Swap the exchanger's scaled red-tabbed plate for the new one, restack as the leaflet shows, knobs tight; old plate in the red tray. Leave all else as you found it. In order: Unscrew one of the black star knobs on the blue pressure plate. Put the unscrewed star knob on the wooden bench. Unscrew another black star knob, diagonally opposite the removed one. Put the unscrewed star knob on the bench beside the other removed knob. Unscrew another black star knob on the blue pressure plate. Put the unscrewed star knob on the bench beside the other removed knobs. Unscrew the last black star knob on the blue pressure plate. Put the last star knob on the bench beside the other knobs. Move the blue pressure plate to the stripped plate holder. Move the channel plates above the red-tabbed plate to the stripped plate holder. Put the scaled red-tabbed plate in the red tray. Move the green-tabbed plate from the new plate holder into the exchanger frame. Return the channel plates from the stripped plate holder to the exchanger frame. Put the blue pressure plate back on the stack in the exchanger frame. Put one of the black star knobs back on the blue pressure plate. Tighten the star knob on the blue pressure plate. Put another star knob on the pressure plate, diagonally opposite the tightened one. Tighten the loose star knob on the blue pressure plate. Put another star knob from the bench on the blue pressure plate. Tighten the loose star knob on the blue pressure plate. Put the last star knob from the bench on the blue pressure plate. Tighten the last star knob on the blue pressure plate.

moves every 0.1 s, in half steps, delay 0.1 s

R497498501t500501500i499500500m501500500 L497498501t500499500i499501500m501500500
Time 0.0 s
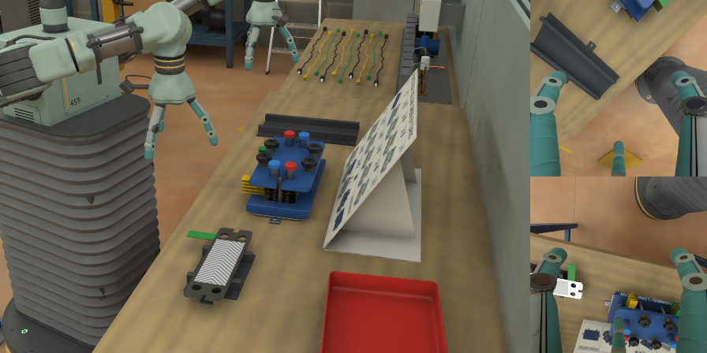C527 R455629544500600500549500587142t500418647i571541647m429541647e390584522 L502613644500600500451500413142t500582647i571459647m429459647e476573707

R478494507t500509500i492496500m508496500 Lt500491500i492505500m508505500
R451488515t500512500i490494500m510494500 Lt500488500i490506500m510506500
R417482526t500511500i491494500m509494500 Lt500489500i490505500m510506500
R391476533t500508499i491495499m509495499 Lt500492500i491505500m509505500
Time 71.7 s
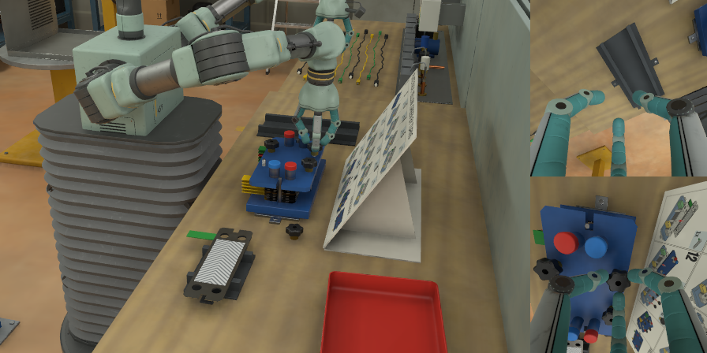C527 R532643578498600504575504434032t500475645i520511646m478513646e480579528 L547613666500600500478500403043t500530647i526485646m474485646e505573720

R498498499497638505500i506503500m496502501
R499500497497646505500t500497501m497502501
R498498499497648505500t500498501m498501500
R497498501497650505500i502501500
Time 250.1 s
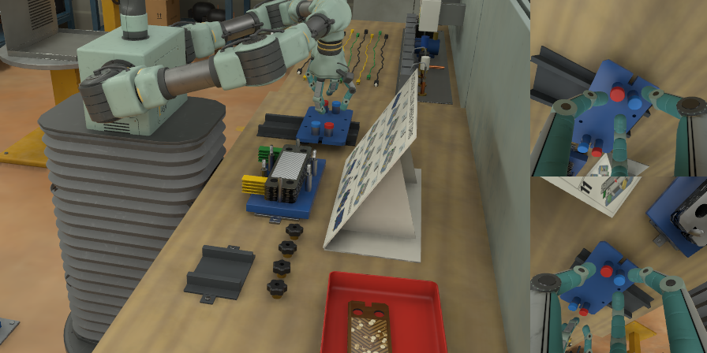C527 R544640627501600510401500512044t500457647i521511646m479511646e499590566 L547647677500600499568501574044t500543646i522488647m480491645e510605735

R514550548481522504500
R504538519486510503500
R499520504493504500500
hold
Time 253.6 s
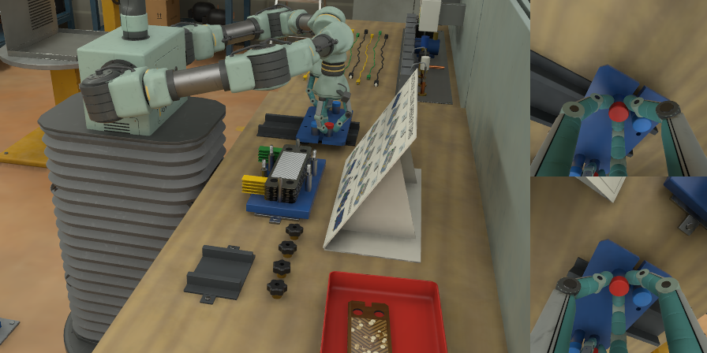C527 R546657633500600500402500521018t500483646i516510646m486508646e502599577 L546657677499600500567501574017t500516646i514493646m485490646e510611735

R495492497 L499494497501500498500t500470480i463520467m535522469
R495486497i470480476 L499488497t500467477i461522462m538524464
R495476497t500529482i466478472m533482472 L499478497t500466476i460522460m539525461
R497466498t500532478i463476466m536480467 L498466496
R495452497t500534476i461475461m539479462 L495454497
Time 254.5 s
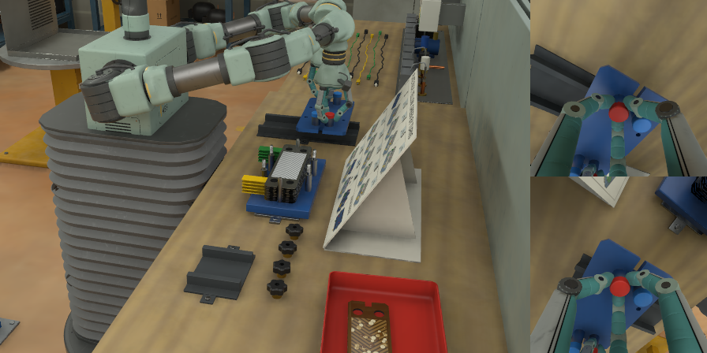C527 R546645632500600500402500521016t500485645i515510646m487507645e500591577 L546646675500600500567500574016t500515645i513493646m485490646e511604733

R472404433e483456446 L474404434
R467422416e482462426 L469422417i459520460m538526461
R462446402500502500500e481470410 L465446402
R457464395e477480398 L462464395
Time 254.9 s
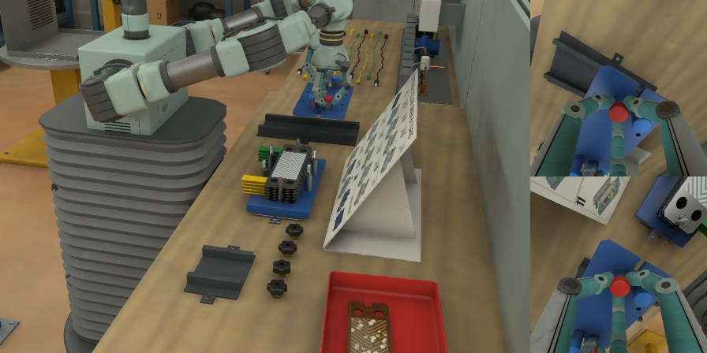C527 R542633620500600500402500521016t500485645i515510646m487507645e497584565 L542633663500600500567500574016t500515645i513493646m485490646e515596724

R457478392e474488396 L459478393
R457484392e469494395 L458486390
R457488392e465498397 L458488390
R455488391i461473461m539480462e461502400 L458490390
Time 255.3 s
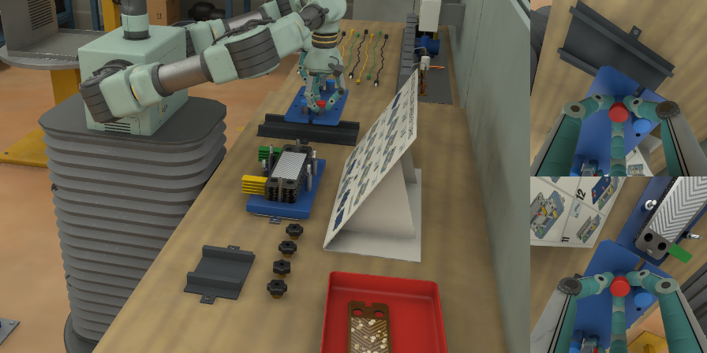C527 R536632602500600500402500522016t500485645i515510646m487507645e492583546 L536632646500600500567500574016t500515645i513493646m485490646e521595710

R455488391e456500403 L460490391
R457488392e453502408 L460490391t500467476i459519460m538527460
R457488392e449502411 L459490393500502500500
R457488392e445504413 L457488392
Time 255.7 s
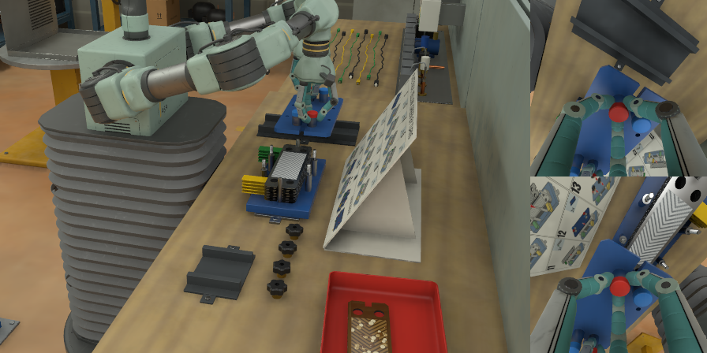C527 R529632584500600500402500522016t500485645i515510646m487507645e485584530 L530632628500600500568500574016t500515645i513493646m485490646e525595694

R457488392e440500417 L459488393
R457488392e437500422 L459490393
R459488393i462472460e434500427 L459490393
R457490395e433504431 L460492394
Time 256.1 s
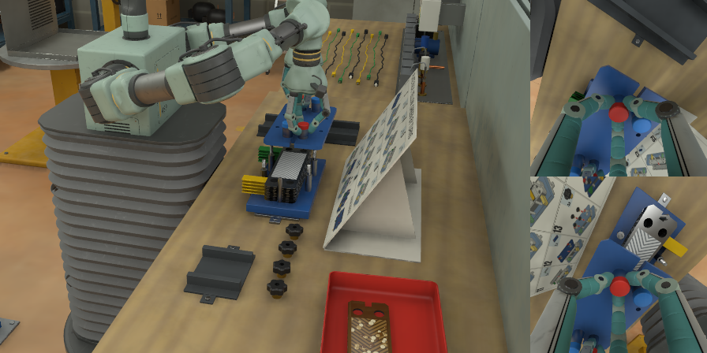C527 R523632566500600500402500522016t500485645i515510646m487507645e474584516 L524632610499600501568500573016t500515645i513493646m485490646e526595676

R460496401e436508438 L461496400
R464502411e441512444 L466504410
R473514436e459514461 L475516437
R483522464m539481463e479520474 L485524466i458519461m538528460
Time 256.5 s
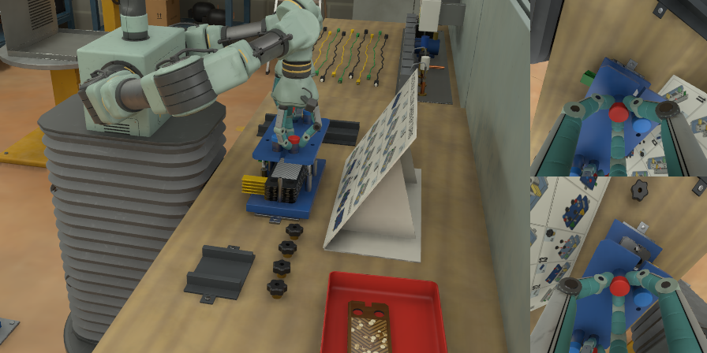C527 R517634550500600501402500522016t500484646i515510646m487507645e464586506 L519634594499600501568500573016t500515645i513493646m485490646e524596661

R491518489e495516489 L492518490
Re502512497
Re502502501
hold
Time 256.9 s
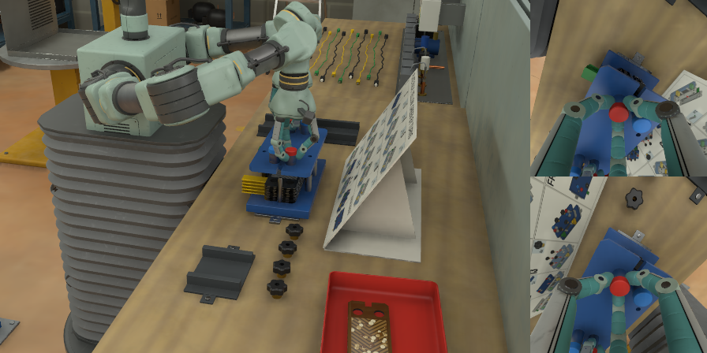C527 R517638549500600500402500522016t500484646i515510646m487507645e463589504 L518638592499600500568500573016t500515645i513493646m485490646e525599659

L496488502
hold
R497490505 L497492505i458518461m538529459
R497492508 L496494507
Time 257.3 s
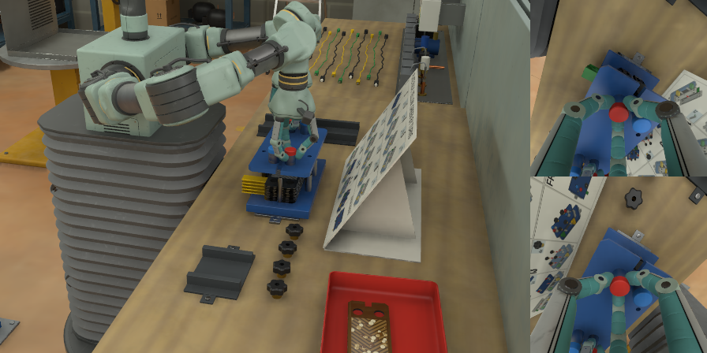C527 R517638548500600500402500522016t500484646i515510646m487507645e463589504 L518637592499600500569500573016t500515645i513493646m485490646e525599659

R496496509i462471459m539482463 L493496510
R496498507 L494498508
R496500507 L494500506
R495500504i462472460 L495502504
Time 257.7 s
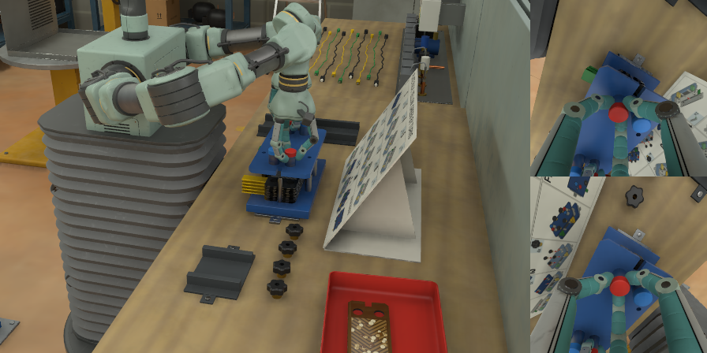C527 R517639549500600500403500522016t500484646i516509646m489507645e463590504 L517639593499600500569500573014t500512644i512490646m483504643e525600660

R497500505 L496502502t500472479i459522459m541511464
R494500506 L499502502
R496500507m538483464 L501502503i460523459m542509464
R494502506 L499504502t500472480i461524460m543508464e502522497
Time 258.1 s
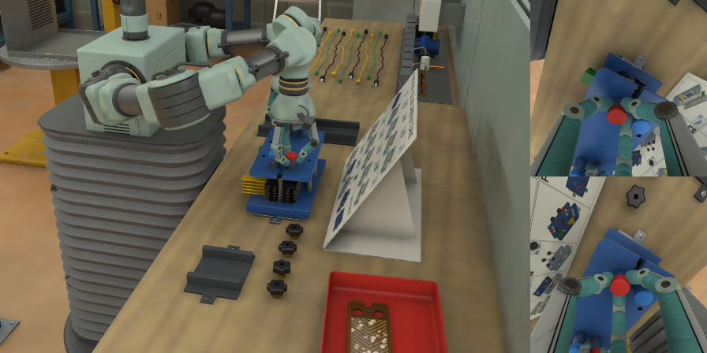C527 R517640549501600500403500522016t500484646i517509646m489507645e463590504 L517641593499600500569501572014t500512644i512490646m483504643e525601660

R494504506 L499504502e502520497
Li461525460m544507464e502518497
Rm537483465
Lt499473481m545505464
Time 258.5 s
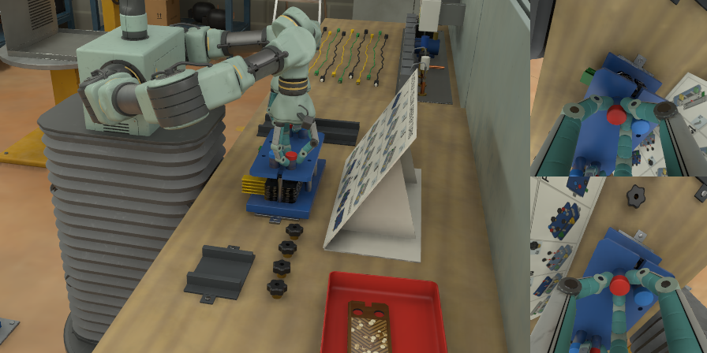C527 R517641549501600500403501522016t500484646i517509646m489507644e463591504 L517641593500600500569500573013t500511644i513491646m483503643e526603660

hold
Lt499474482i460525459m545504463
hold
R495498504t501534476m536483466 L497498501t499475483i460525459m546503463
R495494504 L497492501
R495490504 L497488501
R494484506 L496484502t499476484i460524458m547502463
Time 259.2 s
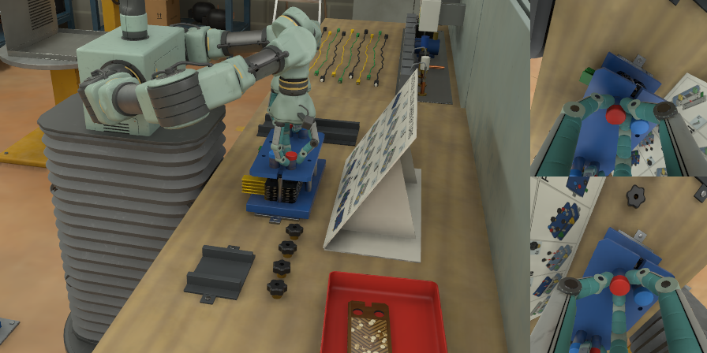C527 R517640549500600500403500522016t500484646i517509646m489507645e463590504 L518641593500600500568500573013t500511644i514493646m484502643e525603659

R494480506 L496478502
R494474506 L496476502t499477484m547501462
R494470506 L496472502t499477484i459525457
R496470507 L495474504t499477485m548500462
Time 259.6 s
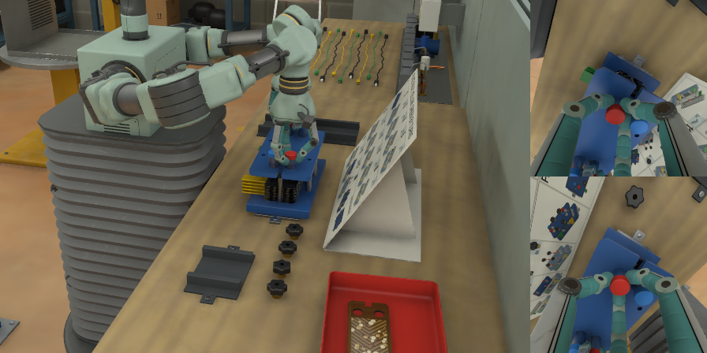C527 R517639549500600500403500522016t500484646i517509646m489507645e463589504 L518639593500600500568500573013t500511644i514493646m484502644e525601659

Rt501534476m536483467 Lt499477485
L494484501t499480486i458515455m545504462
L497488501t500477482i464509469m522520474
Rt500534475i457478462m535477463 L497506501t500486490i467503475m502521494
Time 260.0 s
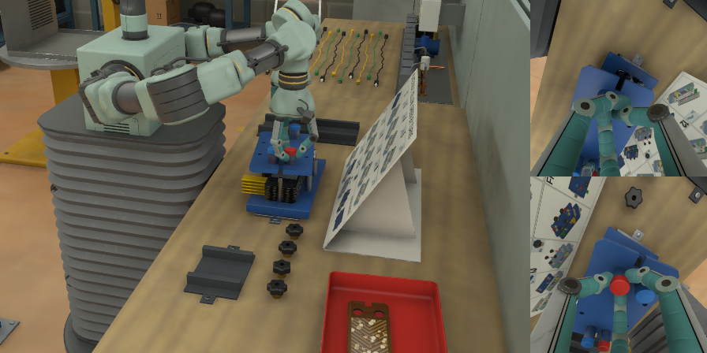C527 R516637549500600500402500522017t500484646i518507645m490509645e463588504 L517636593500600500568500573015t500491631i500516632m520491625e525599659

L498508503t500521516i508479515m471504522
Lt500516515i504481513m473506521
Lt500514513i500482508m476507517
R498488503500500500500 Lt500504506i493489501m483505509
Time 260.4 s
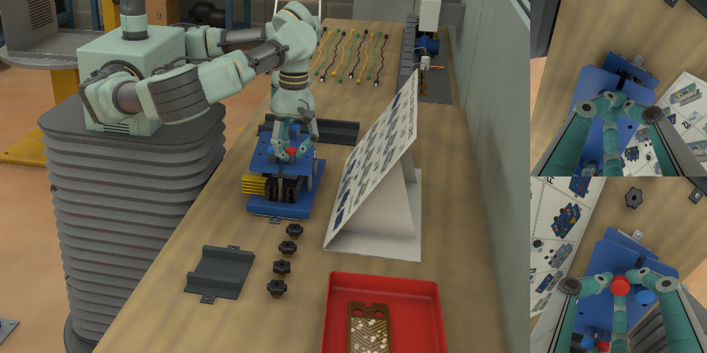C527 R516637549500600499402500522016t500484646i518508645m490508645e463588505 L517637593499600500568500573002t500499641i511507646m510492639e525600659

Lt500502503i492492499m486504506
Lt500504503i493492500m485504507
Ri459476462m536478461 L499500502t500504502i492493499m487504506
Lt500484488i466508476m510518486
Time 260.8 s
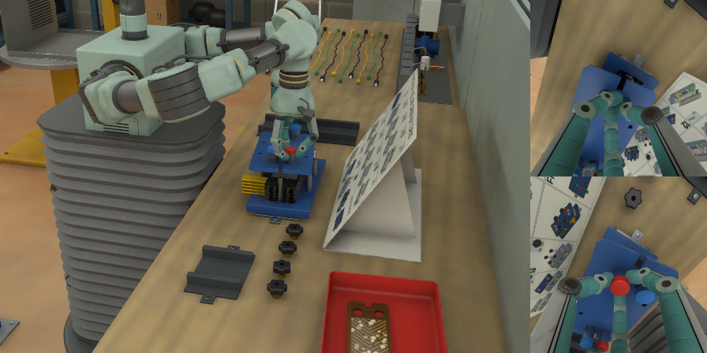C527 R516637549499600499402499522016t500484645i517509645m490508645e464588505 L517637593499600500568500573000t500500645i512505647m508492641e525600659

Lt500473477i456514458m521524470
L498496503t500471474i454515453m523526466
L496486502t500477479i461509462m517525474
L495478504t500479483i469503472m510524481
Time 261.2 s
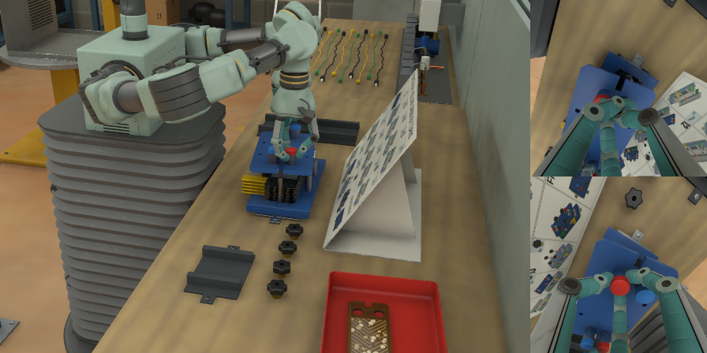C527 R517638549499600499402499522016t500484646i518508646m490509645e464588505 L518637593499600500568500573020t500487635i497517635m523493630e525600659

L496474502498500499500t500497498i482495491m495517499
L498478503t500520512i506480510m470504518
hold
Li503481507m472505515
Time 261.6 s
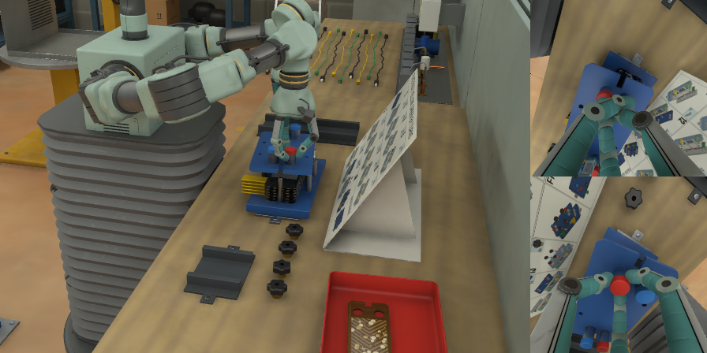C527 R517637549499600499402499522016t500484646i518508646m490508645e464588505 L517634593500600500568500573017t500488638i504516641m520492634e524598659

hold
hold
Lm484502507
Ri460475462m537479461
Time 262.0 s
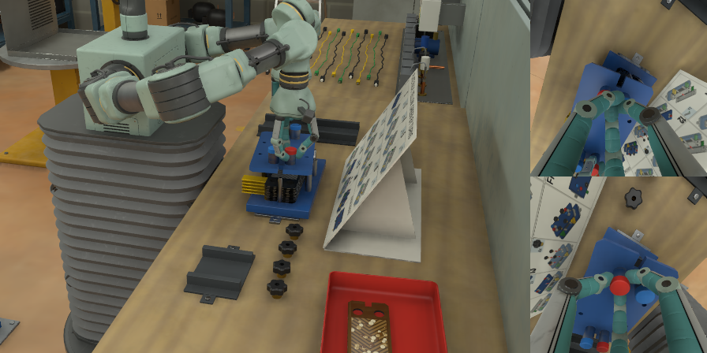C527 R517638549499600499402499522016t500484646i517508646m490508645e464588505 L518634593500600500568500573001t500501646i512507647m509494640e524597659

L496498507
Li492492499m487503505
L496496507t500501500i490493498m489504504
Li489494498
